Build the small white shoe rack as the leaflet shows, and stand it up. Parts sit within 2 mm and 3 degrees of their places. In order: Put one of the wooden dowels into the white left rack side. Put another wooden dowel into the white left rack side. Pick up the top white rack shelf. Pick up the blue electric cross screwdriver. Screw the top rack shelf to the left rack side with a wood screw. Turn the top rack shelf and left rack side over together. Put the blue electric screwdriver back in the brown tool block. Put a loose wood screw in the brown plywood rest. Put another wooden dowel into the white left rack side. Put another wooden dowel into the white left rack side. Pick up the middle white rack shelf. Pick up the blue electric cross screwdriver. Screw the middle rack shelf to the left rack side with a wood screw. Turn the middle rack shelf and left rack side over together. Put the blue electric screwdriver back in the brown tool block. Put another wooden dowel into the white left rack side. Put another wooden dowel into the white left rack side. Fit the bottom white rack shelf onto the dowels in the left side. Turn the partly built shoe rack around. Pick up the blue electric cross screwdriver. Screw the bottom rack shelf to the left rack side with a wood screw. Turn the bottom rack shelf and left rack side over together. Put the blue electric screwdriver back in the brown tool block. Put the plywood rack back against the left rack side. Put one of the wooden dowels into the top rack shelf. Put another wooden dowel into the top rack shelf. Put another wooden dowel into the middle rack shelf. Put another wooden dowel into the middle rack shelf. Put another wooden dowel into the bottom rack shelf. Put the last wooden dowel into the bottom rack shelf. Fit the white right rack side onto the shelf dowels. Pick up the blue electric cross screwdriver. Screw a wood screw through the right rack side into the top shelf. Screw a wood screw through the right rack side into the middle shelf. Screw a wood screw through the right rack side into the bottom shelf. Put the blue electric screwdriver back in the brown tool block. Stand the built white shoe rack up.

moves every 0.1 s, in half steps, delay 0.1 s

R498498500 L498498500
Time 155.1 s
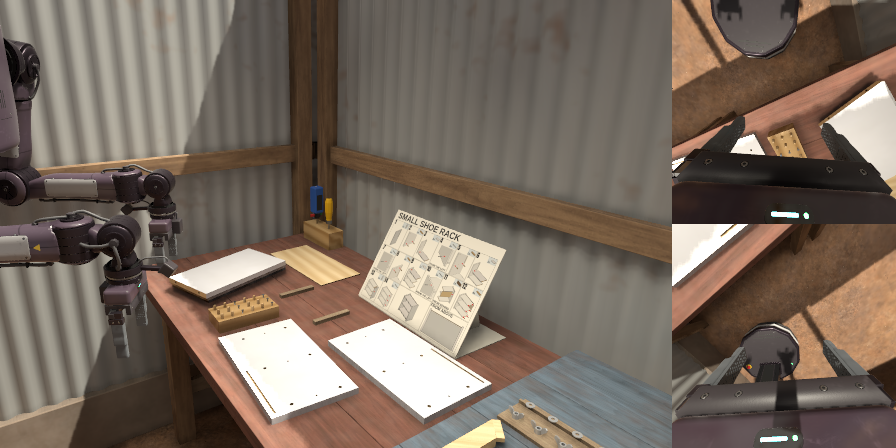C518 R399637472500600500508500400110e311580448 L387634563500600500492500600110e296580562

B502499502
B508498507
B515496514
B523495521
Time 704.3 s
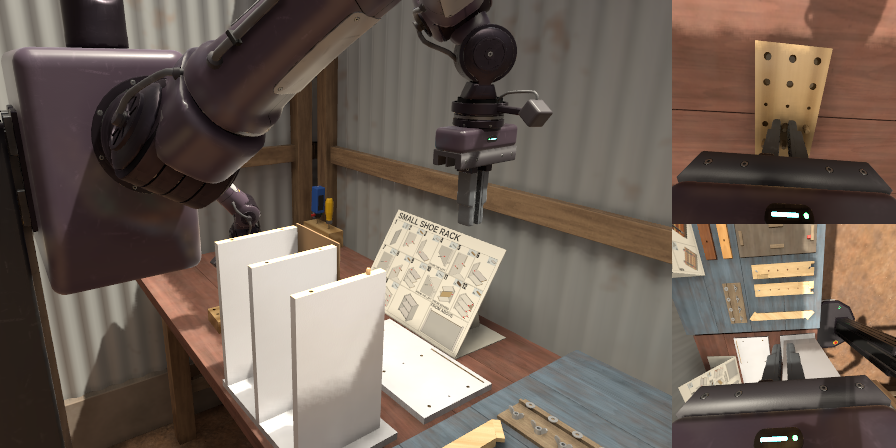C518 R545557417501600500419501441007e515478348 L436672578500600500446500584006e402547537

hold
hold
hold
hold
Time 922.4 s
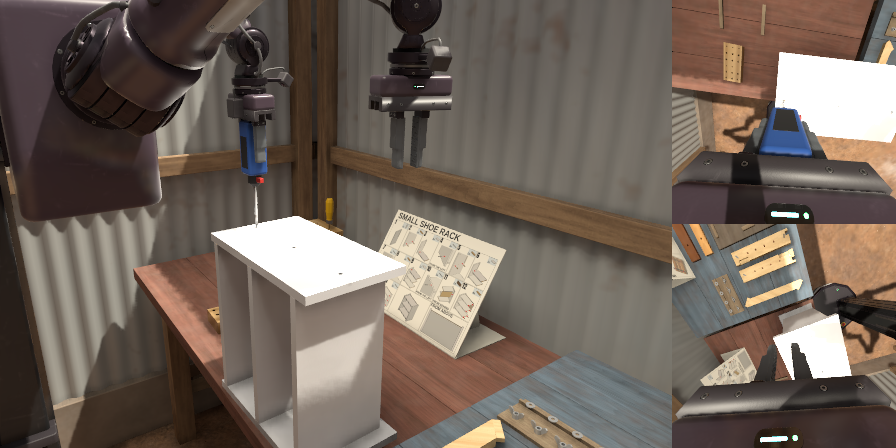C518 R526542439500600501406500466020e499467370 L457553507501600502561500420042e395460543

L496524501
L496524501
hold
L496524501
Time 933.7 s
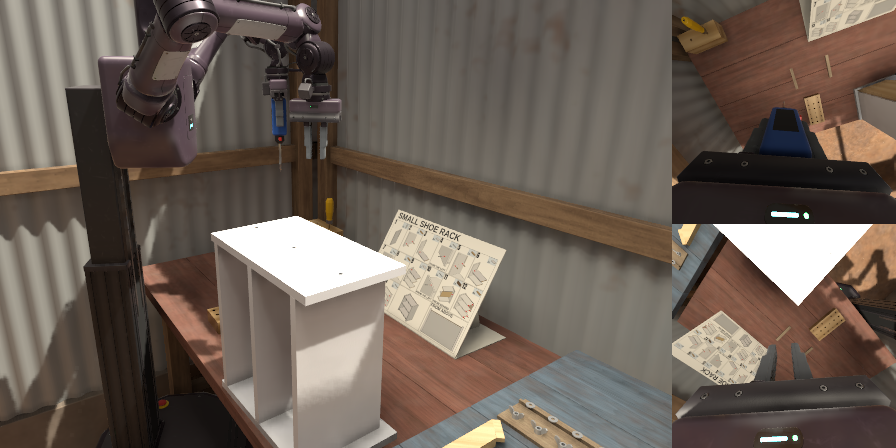C518 R487557539500600501401500512020e432483488 L457549630502600500517500401042e408470690

hold
hold
L507520533500508500500
L513544567502516500500
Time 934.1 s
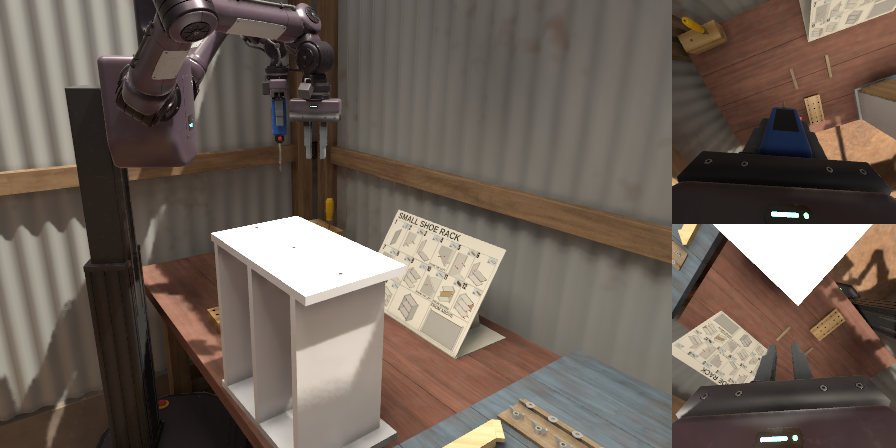C518 R487557538500600501401500512020e432482488 L457551633502600500515500401042e408471691

L518558588500526502500
L522564600500534500500
L522568604500538500500e489534540
L522568604502540500500e490532532
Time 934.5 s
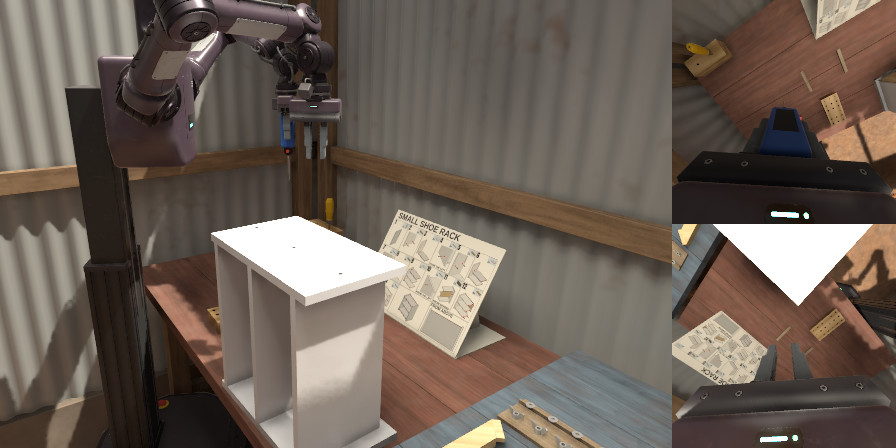C518 R487557539500600501401500512020e432482488 L463566654501600500491500400042e405479701

L524566600502540498500e495548537
R496498499 L524568600500538498500e500558540
L524568602500538500500e503562538
L524568604500538500500e505566534
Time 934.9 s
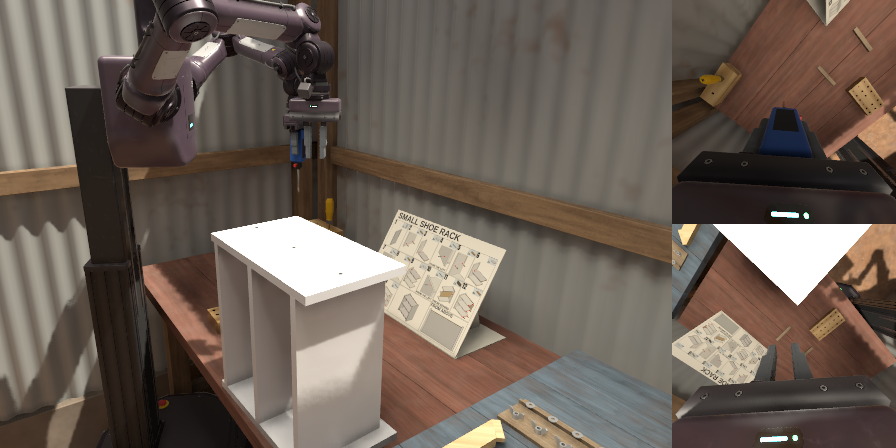C518 R487557539500600501401500512020e432482488 L468581676501600499462500407042e404491710

L524568602500540500500e506566527
L524568602502540498500e507562521
L524566600502538498500e510558515
L524564598500538498500e517552508
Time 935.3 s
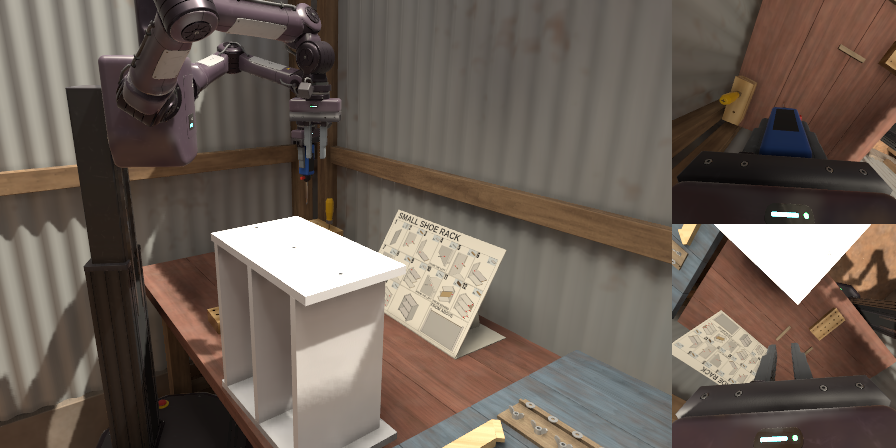C518 R487557539500600501401500512020e432482488 L474598699501600499437500423042e404505715

L523562594500538498500e526548500
L524558589500534498500e532546496
L519544580500526498500e527538494
L512528573502516498500e523524493
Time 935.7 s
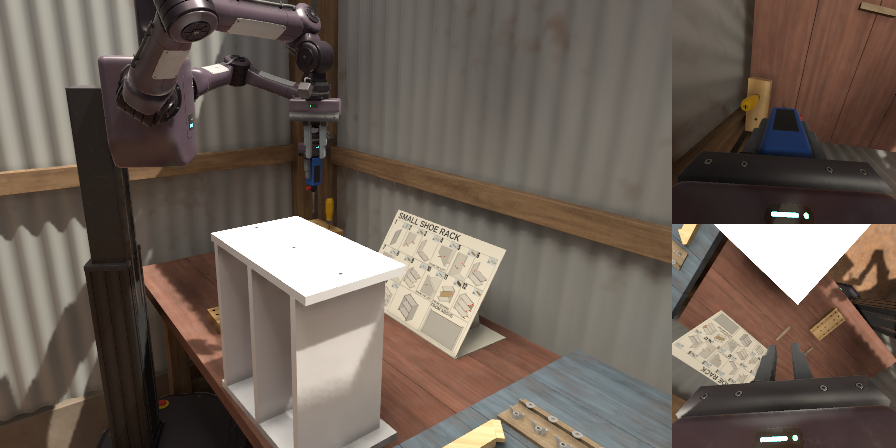C518 R487557539500600501401500512020e432482488 L478610717500600498421499439042e408512716

L506516570502508498500e525522490
L502510570
L500508571
L499508569
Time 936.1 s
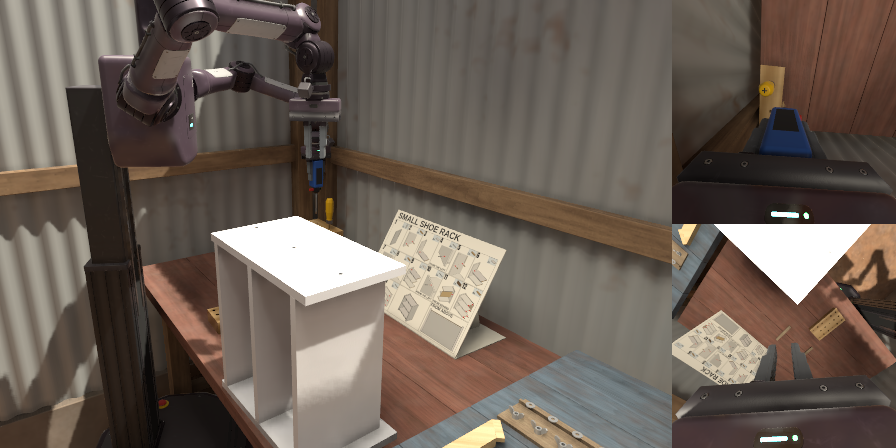C518 R487557539500600501401500512020e432482488 L480615735501600498418499443042e412518714

L500512559
L499516549
L498518531
L498522512
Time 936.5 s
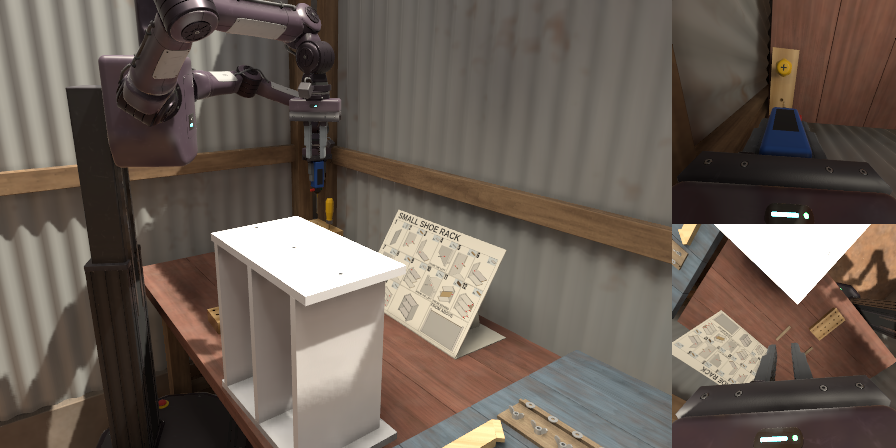C518 R487557539500600500401500512020e432482488 L480619746501600498418500443042e417521712

L498524502
L496520499
L495510497
hold
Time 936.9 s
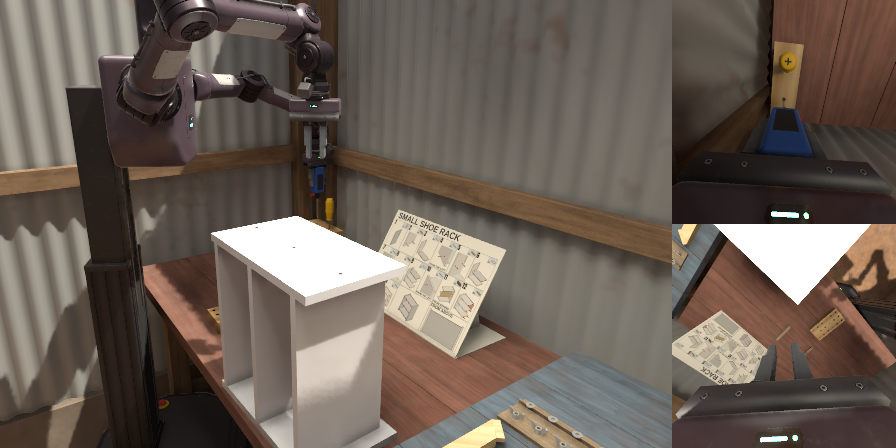C518 R487557539500600501401500512020e432482488 L480624747501600498418500443042e420525710

L497496496
hold
hold
hold
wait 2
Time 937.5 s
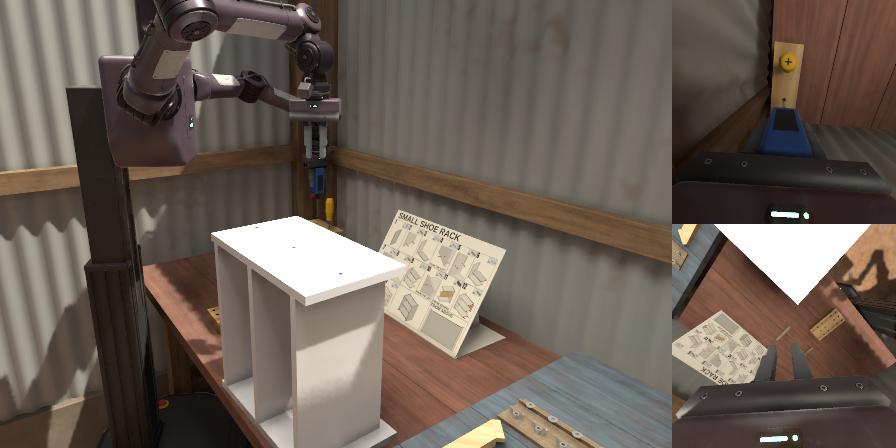C518 R487557539500600501401500512020e432482488 L480625747501600498418500443042e420525710

L497494492
L499492490
hold
hold
hold
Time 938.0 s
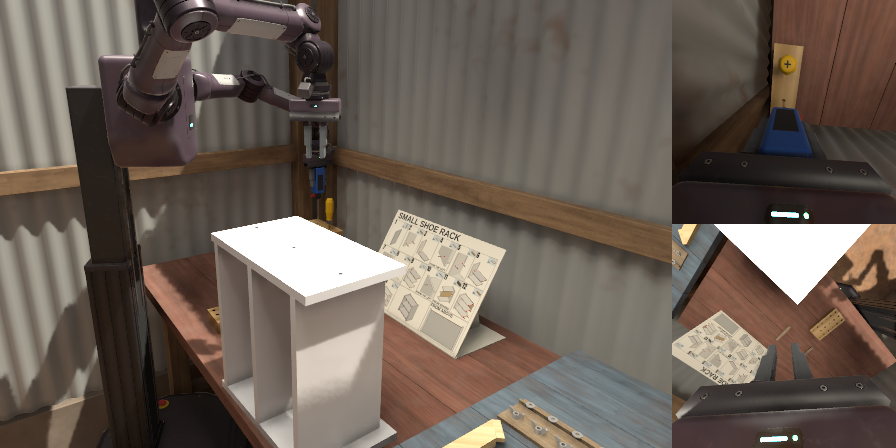C518 R487557539500600501401500512020e432482488 L480624747501600498418500443042e420525710

L496508499
L496520499500502500500
L498520498
L498516498
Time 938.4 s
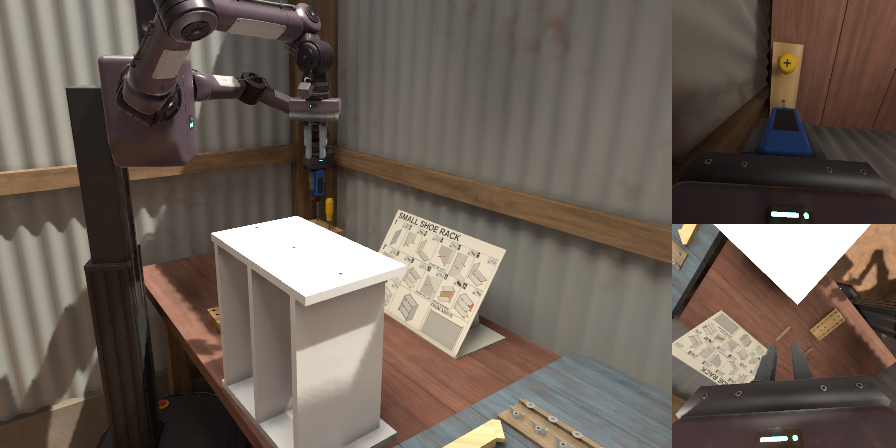C518 R487557539500600501401500512020e432482488 L480628747501600498417500444042e421528709

L495518497
L495520495
L497526496
L497532496
